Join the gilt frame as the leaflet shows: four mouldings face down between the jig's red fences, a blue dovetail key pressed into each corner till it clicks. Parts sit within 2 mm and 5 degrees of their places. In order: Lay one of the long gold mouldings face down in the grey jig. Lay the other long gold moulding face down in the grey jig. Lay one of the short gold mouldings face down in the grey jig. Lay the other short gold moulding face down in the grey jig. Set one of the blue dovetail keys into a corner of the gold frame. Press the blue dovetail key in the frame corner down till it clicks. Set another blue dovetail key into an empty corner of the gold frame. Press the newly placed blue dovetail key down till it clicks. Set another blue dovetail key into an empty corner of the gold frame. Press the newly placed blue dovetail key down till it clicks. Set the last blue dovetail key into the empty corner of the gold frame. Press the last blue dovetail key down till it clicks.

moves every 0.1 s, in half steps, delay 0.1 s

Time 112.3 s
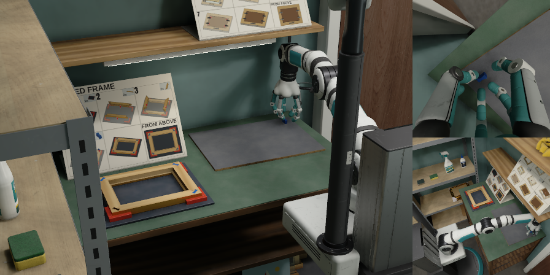C526 R572729772498600504405499467028t500478647i543486647m513518646r487518646l457486647e591657669

hold
hold
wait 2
R501498496
R499498496
hold
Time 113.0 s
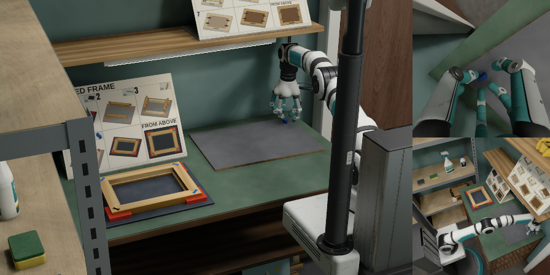C526 R572729772498600505405499467028t500478647i543486647m513518646r487518646l457486647e591658669

hold
hold
R499506496
R495514495501502498500
R495518495
R499518498
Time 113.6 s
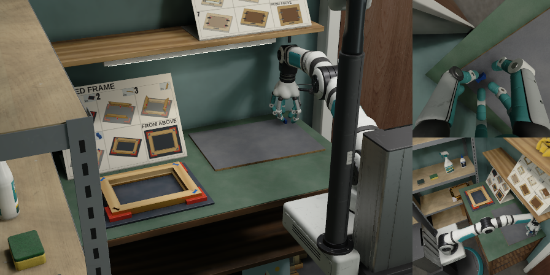C526 R571730772498600505405500468028t500478647i543486647m513518646r487518646l457486647e590657669

R501512498
R501506498
hold
hold
hold
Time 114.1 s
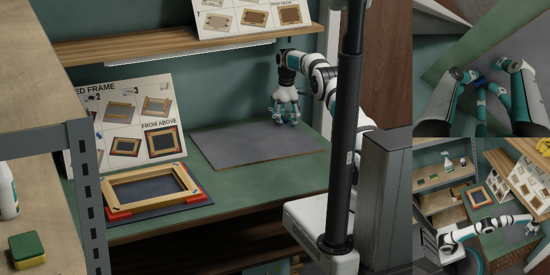C526 R571734772499600505405500468028t500478647i543486647m513518646r487518646l457486647e590658669

Rt500504500m499498500r501498500
hold
Rt500504500
Rt500504500m498498500r501498500
Rt500504500r502498500
Rt500504500m498498500
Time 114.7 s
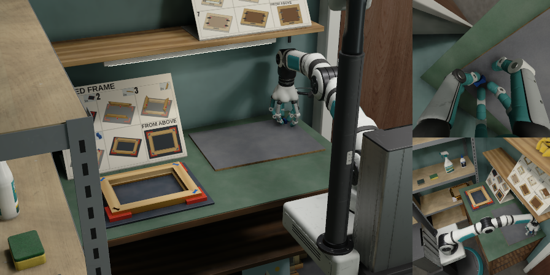C526 R571734772499600505405500468021t500483647i543486647m511516647r489515646l457486647e590658669

Rt500504499m499498500r502498500
Rt500504499m499498500r501498500
Rt500504499m499498500r501498500
Rt500504499m499498500r501498500
Rt500504499m498498500r501498500
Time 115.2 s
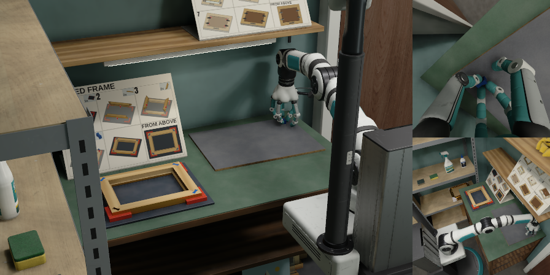C526 R571734772499600505405500468013t500489646i543486647m510513647r491513646l457486647e590658669

Rt500504499r501498500
Rt500504499
Rt500504499m499498500r501498500
Rt500504499
Rt500504499m499497500
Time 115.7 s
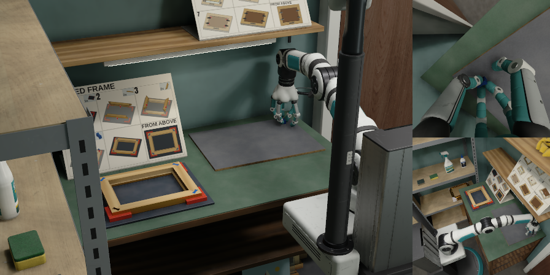C526 R571733772499600505405500468011t500492646i543486647m509513648r491513648l457486647e590658669

hold
Rt500506498
hold
R501498496
R501490496
R500480492
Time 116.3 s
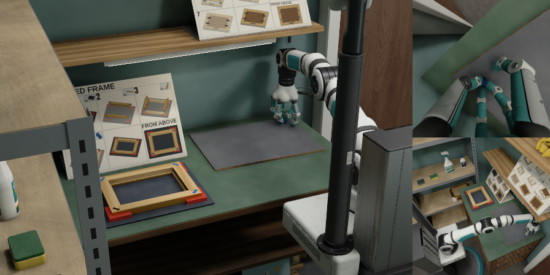C526 R571733772499600505405500468010t500493647i543486647m509514649r491513648l457486647e590658669

R500468477
R501464457
R500472438
R498482423
R498486408
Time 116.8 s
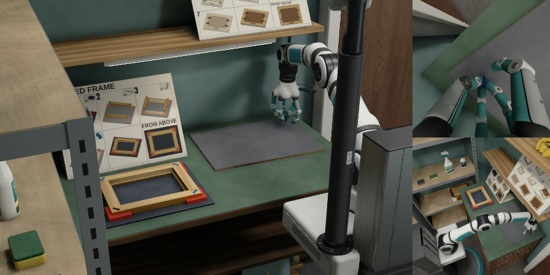C526 R571727764499600505405500468011t500493647i543486647m509514649r491514648l457486647e590643662

R496484398
R492486390
R486488391498498499500
R475488394498494499500
R463488397498494499500
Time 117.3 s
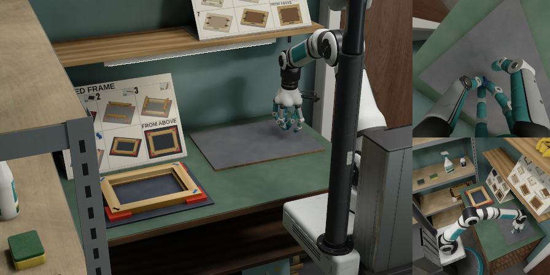C526 R568724737499600506405501468010t500493647i543486647m509514649r491514648l457486647e591620642

R452490402498492499500
R442494408498490501500
R432496415498488501500
R423496424498488499500
R417496430498486499500
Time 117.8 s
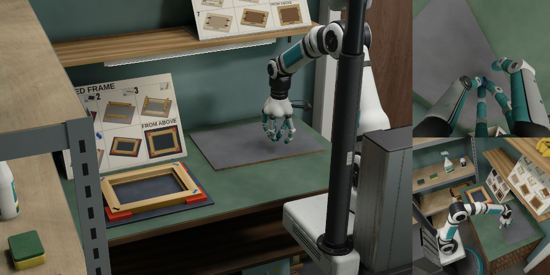C526 R554722711498600505408500460010t500493647i543486647m509514649r491514648l457486647e589610625

R414498434499486502500
R414498434499486502500
R414498436498484501500
R414498436498484501500
R414498436500486500500
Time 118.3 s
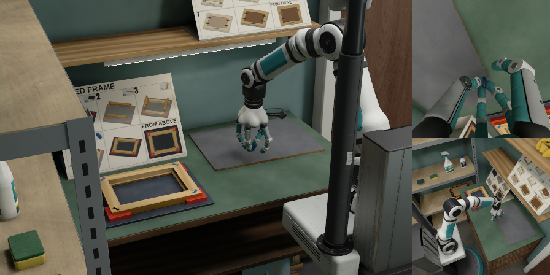C526 R530722693498600504415501448010t500493647i543486647m509514649r491514648l457486647e583608618

R414498434500486500500
R414498434499486502500
R412498435499486502500
R412498435499484502500
R414498436498484501500
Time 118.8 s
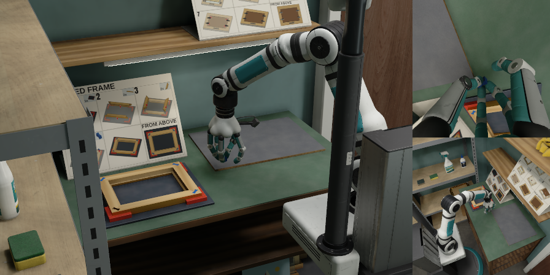C526 R506722675498600504422501437010t500493647i543486647m509514649r491514648l457486647e574609614

R414498436498486501500
R414498436499486502500
R414498436499486502500
R414496434499486502500
R414498434499486502500
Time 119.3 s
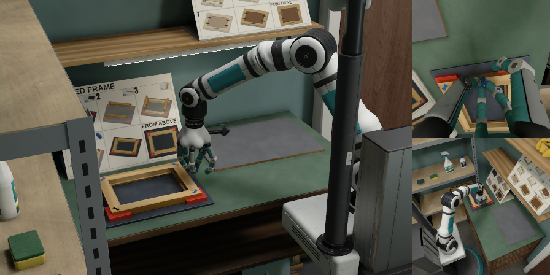C526 R482722658497600503432501427010t500493647i543486647m509514649r491514648l457486647e563613611

R414498436499484502500
R414498436499484502500
R414498436499486502500
R414498434499486502500
R414498436499486502500
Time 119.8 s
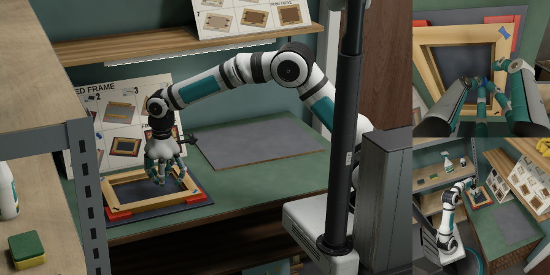C526 R458722640497600503443500418010t500493647i543486647m509514649r491514648l457486647e549621607

R414496436499484502500
R417498438499486502500
R425498441499488502500
R437504450499488502500
R450512462499490502500
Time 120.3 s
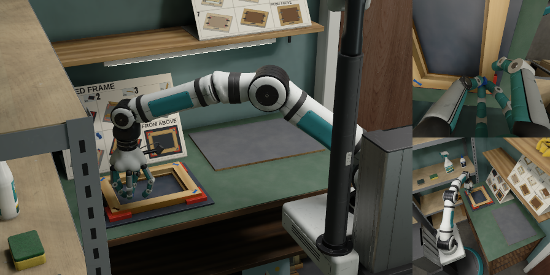C526 R434722624496600502454500411011t500493647i543486647m509514649r491514648l457486647e535636602

R471518476
R489520489
R499512498
R502504499
hold
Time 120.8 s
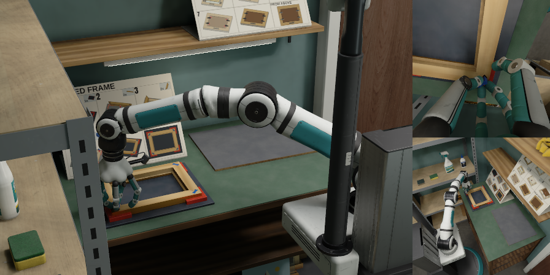C526 R427726618496600502458500409011t500493647i543486647m509514649r491514648l457486647e529644600

hold
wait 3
R504498501
hold
hold
R504498499505498503500
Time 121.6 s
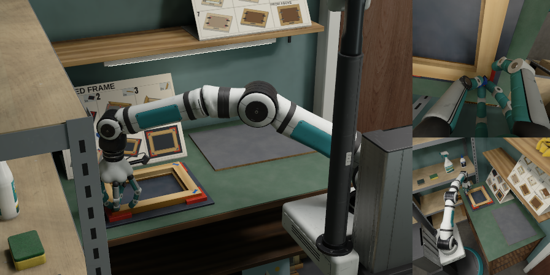C526 R427726618495600501458499409011t500493647i543486647m509514649r491514648l457486647e529644600

R506500502508496508500
R504500499510496509500
R503500497509498506500
R504502493506500502500
hold
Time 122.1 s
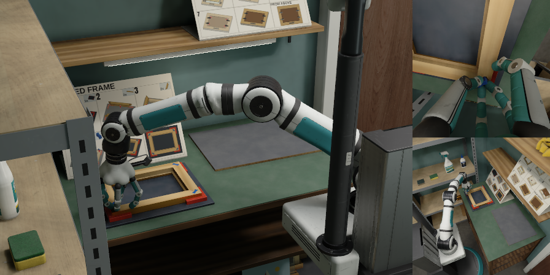C526 R427727618490599508460503409011t500493647i543486647m509514649r491514648l457486647e531639598

R505500495t500501499
R505500497496500499500t500499499i501500500
R502500501486500496500t500498500
R501500504479500492500t500500499
R500500506483500493500t500504497
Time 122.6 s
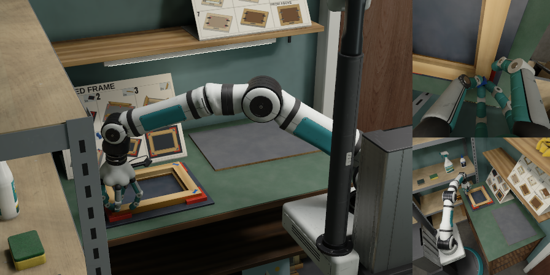C526 R427727618492600504459501409011t500491647i542486647m508513649r491512648l457486647e531640599

R501500504t500507496
R501500502
Rt500505498
R502500501i499500500
R502500499t500504499
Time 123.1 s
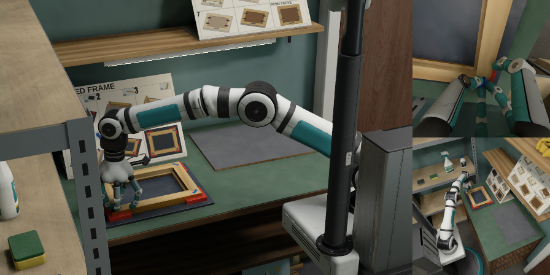C526 R427728618495600497459495409010t500493646i543486647m508513649r492513648l457486647e529644602

Rt500505499
Rt500505498i498499500
Rt500507497i499499500
hold
hold
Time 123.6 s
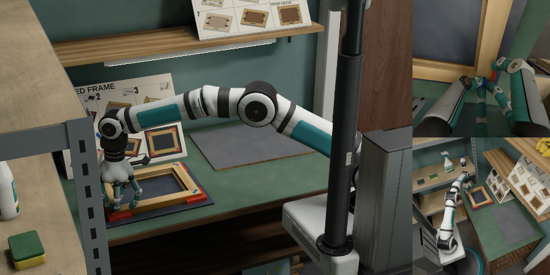C526 R427728619495600497459495409010t500494647i542486647m508514649r492514648l457486647e529644602

R503496497506500500500
R503492495511500499500
R502490494
R502488499
hold
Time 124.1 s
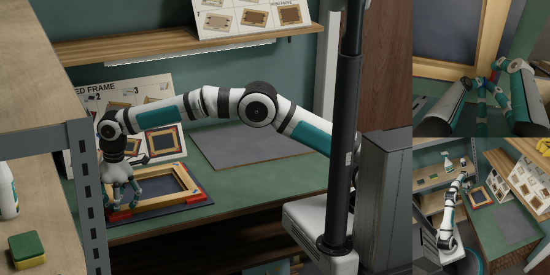C526 R427727618496600502459500409010t500494647i542485647m509514649r492514648l457486647e529644600

hold
hold
hold
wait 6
R502500501492500500500
R502504501484502498500
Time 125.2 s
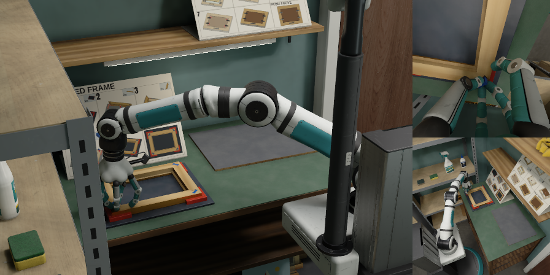C526 R427726618496600501459499409010t500494647i542485647m509514649r492514648l457486647e529644600

R501506502489502493500
R502504501498500491500
R501502496
R499500496501500498500
R499500496500500500500
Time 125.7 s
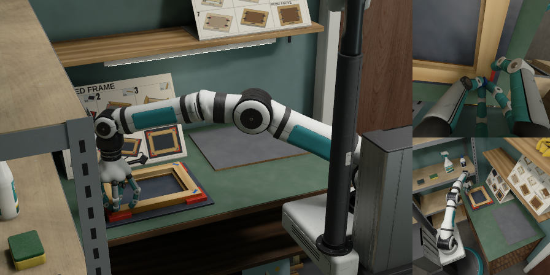C526 R427728618500600495458496409010t500494647i542485647m508515649r492514648l457486647e526649602

R499500498499500504500
R502500499494500515500
R508500500492500523500
R508500500493500517500
R506502500t500505497i503501501
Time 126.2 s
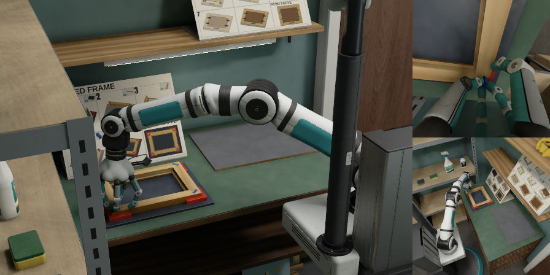C526 R427728618490599491459488409010t500494647i541486646m509514649r492514648l457486647e529643603

R506504502t500503498i504502501
Ri505503501
R504506499t500502498
R502506499i506501501
Rt500502498
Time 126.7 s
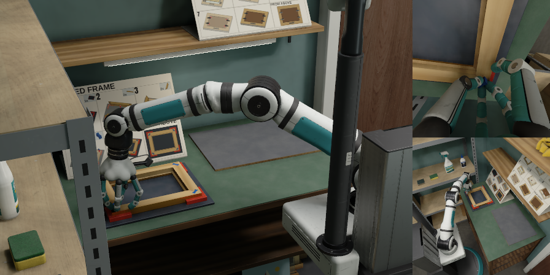C526 R427728618490599490460487409011t500493647i540487645m508514649r492514648l457486647e531641603

hold
hold
R500500494514500495500
R498496491524500488500
R500492492519500491500i500498501
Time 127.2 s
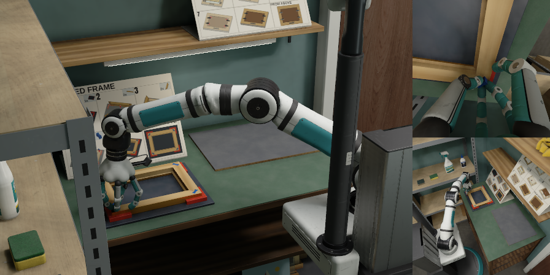C526 R427728618493600496460494409010t500492646i543488646m508514649r492513648l457486647e530642602

R502490499t500502498i498497501
R504490501i498498500
Rt500502498m500498499
Rr500498499
Rt500502498
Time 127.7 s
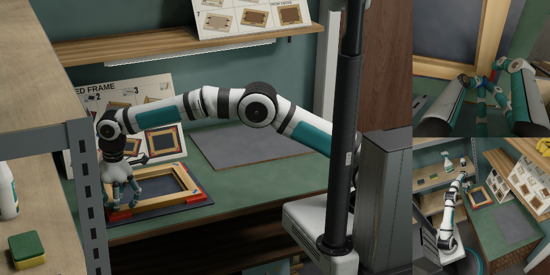C526 R427727618496600502460500409010t500492646i543486646m508513648r492513648l457486647e529644600

hold
hold
hold
hold
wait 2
R504500501487502503500
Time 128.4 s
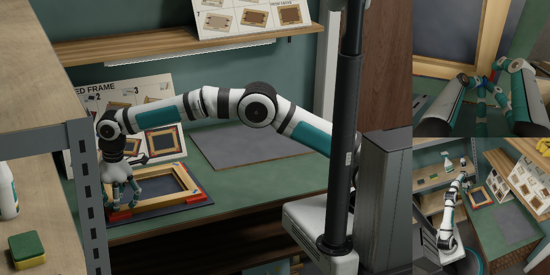C526 R427727618496600502460500409010t500491645i543486646m508513648r492513648l457486647e528644600

R506502502477502502500
R505504503484502498500
R502502499496502493500
R499502496
R499500498
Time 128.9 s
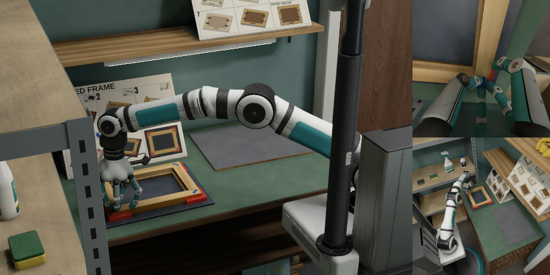C526 R427728618497600492458491410010t500491645i543486646m508513648r492513648l457486647e527647603

R499498498499498502500
R499500498498498506500
R502500499494500513500t500501498
R508500500492500521500
R510500503495500517500
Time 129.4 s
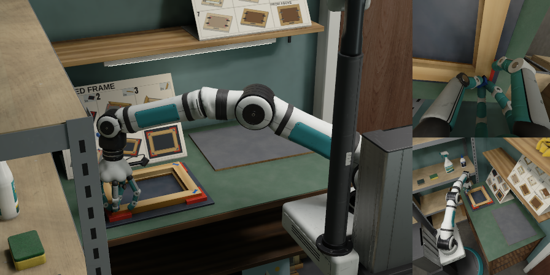C526 R426728617494599490459488410010t500491645i543486646m508513648r492513647l457486647e528646603

R510498503t500501499
R506500500i499499501r501499500
R504500499
R504500501500500500500i500499501
R502502501t500501499i500498500
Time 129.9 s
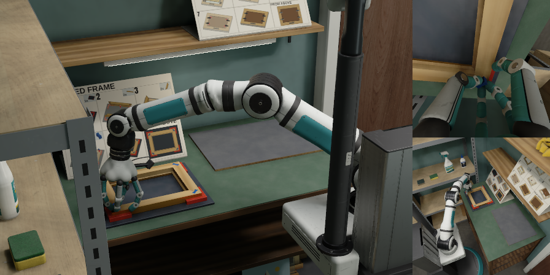C526 R427728618486598488460483410010t500491644i543487647m508512648r492513648l457486647e532640604

Ri500497500
Ri500496500r501498500
hold
Rt500500499i501496500
R502500499502500499500
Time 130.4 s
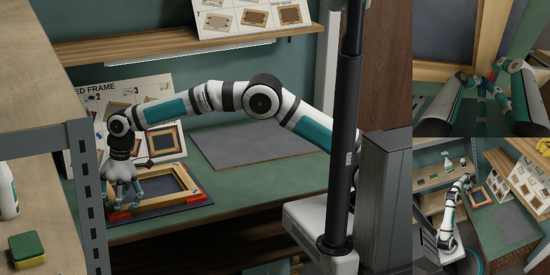C526 R427728618486598487460483410010t500490644i543486647m508512648r493512648l457486647e532640604

R500496494517500490500
R498492491529500483500
R498490493522500487500i499502500
R501488498t500501499i499503500
R504492501502500499500m499499500
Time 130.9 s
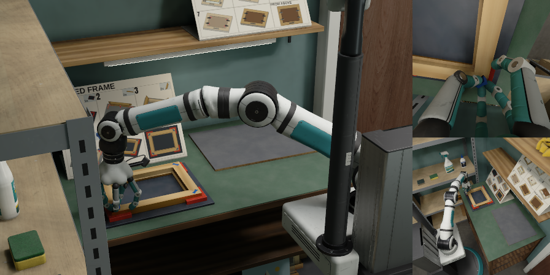C526 R426728617495600501459499409010t500489643i544484647m508512648r493512648l457486647e529644600

R504494499m499498500r501498500
R503498497t500500499
hold
hold
hold
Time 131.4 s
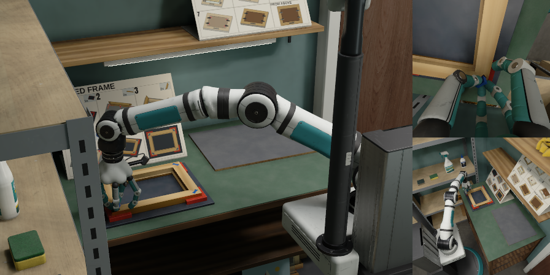C526 R426727617496600502459500409009t500489643i543486647m508511648r493511649l457486647e528644600

hold
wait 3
R506490500499504502500
R512486503497508503500
R519488505494516507500
R525496507493524511500
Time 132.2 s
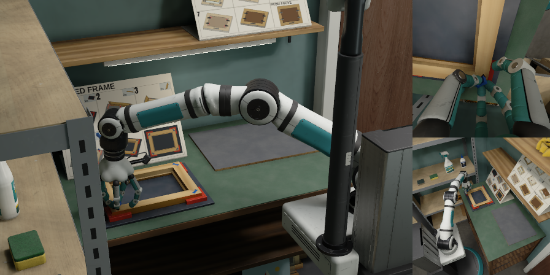C526 R428725618494600501455498411009t500488643i543486647m508511648r493511649l457486647e530642600

R527498509493528511500
R528498510491528510500
R527500509489528510500
R527500509489528510500
R525502509491526510500
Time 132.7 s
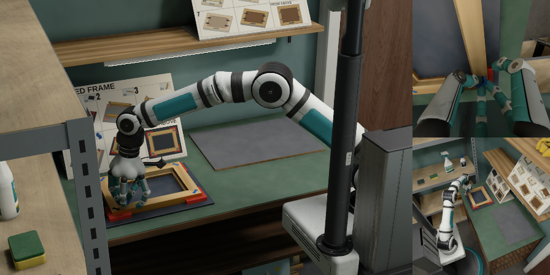C526 R434726620484599496434486426009t500488643i543486647m508511648r493511649l457486647e538631602

R521504506492522508500
R514508502
R506510500
R502506499500500500500
Rt500501499m499498500
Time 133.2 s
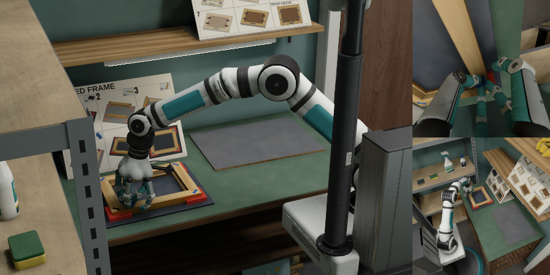C526 R437728621479598493426480436009t500488643i543486647m508511648r493511649l457486647e542627603

Rr501498500
hold
Rt500499501i511496502m500501498r499500498l489496502
Rt500492505i566478486m503505498r495507499l433478486
Rt500487505i562480487m505508498r494508498l439480488
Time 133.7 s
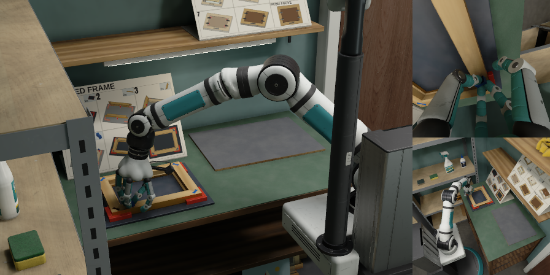C526 R437728621479598493426480436009t500488643i549484648m508510648r493510648l451484648e542627603

Rl454485484
Rl487496491
Rt500493502i509497493l490497492
Rl493498495
Ri505498496l495498496
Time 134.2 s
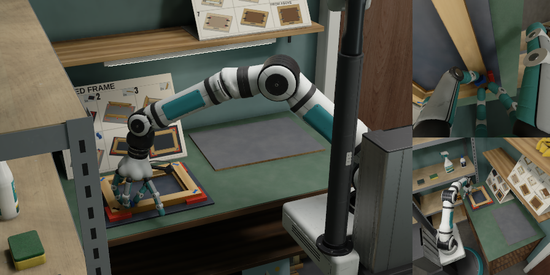C526 R437727621479598493426480436027t500479646i608465633m513518646r487518647l392465633e542627603

Rt500494502i503499497l497499497
Ri502499498
Rt500495503
Rt500495503
hold
hold
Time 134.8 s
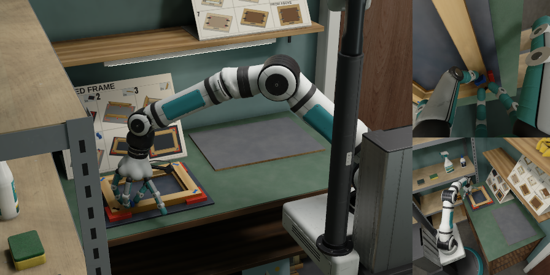C526 R437727621479598493426480436028t500478647i612463629m513518646r487518647l387463629e542627603

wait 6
R504494501501500498500
R504486501501500496500
R502484499503500490500
R499484498504500485500t500503499
R499486498505500481500t500504498
R499486498507500481500t500504498
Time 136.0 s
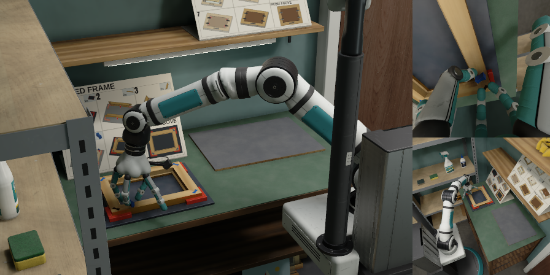C526 R437725621486599495425486435031t500474649i612463629m513518646r487518647l387463629e540629602

R499490496507500483500
R501492496504500486500
R501494498502500492500
hold
hold
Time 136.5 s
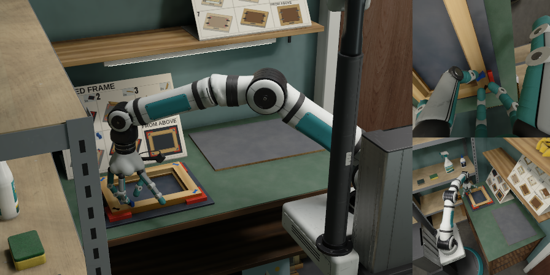C526 R436723621500600499424499435028t500478647i612463629m513518646r487518647l387463629e534636602

hold
hold
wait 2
R504506499t500504500m498497500r502497500
R504514499t500505500m497496500r503495500
R502518499t500505500
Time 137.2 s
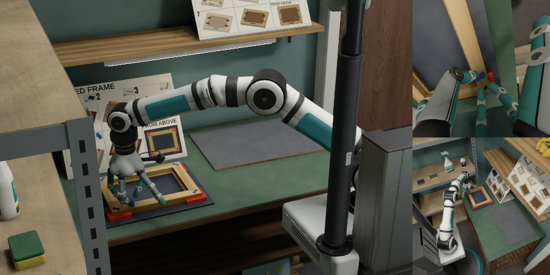C526 R437724621500600499424500435025t500480647i612463629m512517647r488517647l387463629e534636601

R502516499t500505500m497496500r503495500
R502510499t500505500m497496500r504495500
R502504501t500505500m497496500r504495500
Rt500505500m497496500r504495499
R502498499t500505500m497495500r504495499
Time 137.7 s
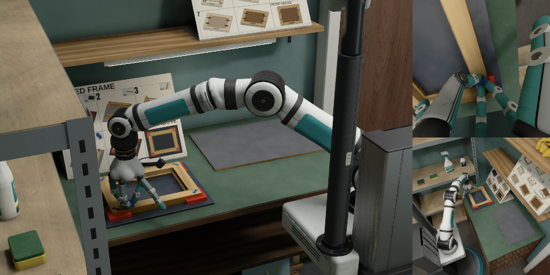C526 R437728621500600499424500435010t500487647i612463629m508511647r493510647l387463629e533637602

Rt500500499m497495499r501498499
Rt500503498m498498498r502497498l500500501
R502498499t500507496i497501503m497496496r504495496l502501502
R501490498500498500500t500511494i495502505m495495495r506493495l505502505
R497482497500492500500i494502505m495494496l506502505
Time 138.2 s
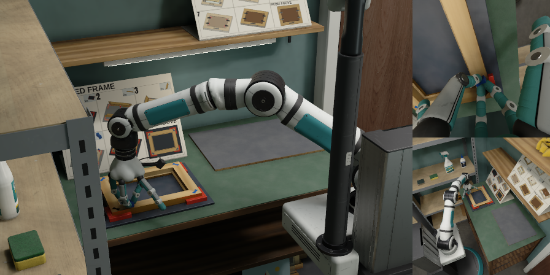C526 R436727621500600499424500435007t500489647i611464630m507509647r494508647l388464630e533637602

R489482493502484501500i494502505m495494496r505492495l506502505
R484488490502476501500i494502505l506502505
R475494487500466500500i494502505l506502505
R470500488500462500500i494502504l506502504
R474502489500464500500i494502504l506502504
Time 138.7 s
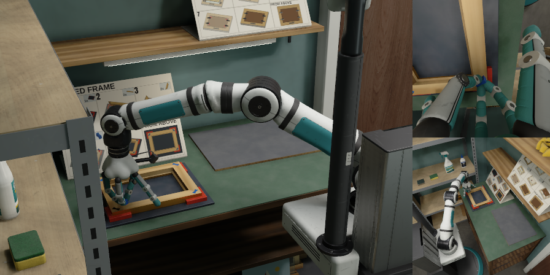C526 R431725619500600500440500420006t500489646i603467638m507509647r494508647l397467637e531641601

R480502489500470500500i495502503l507502504
R486504492499480502500i494502504l507502504
R493508494499488502500i494502503l507502504
R499504498l507502504
hold
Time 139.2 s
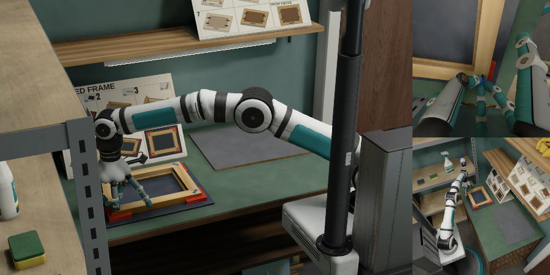C526 R426727617500600500458500409006t500489646i594470643m507509647r494508647l406470643e526648600

Rt500508496i497501501
hold
hold
R502498499
hold
hold
